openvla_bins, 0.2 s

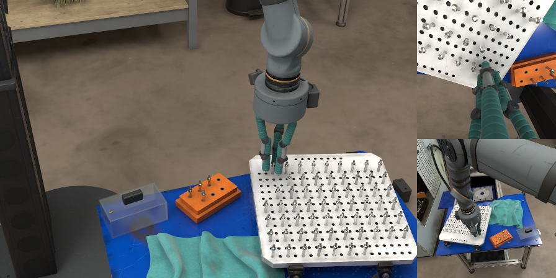R 133 51 1254, -1 78 63, -34 59 -74, 15. Base. Camera 900, 1 -78 -62

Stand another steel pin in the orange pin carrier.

128 128 128 128 128 128 0 128 128 128
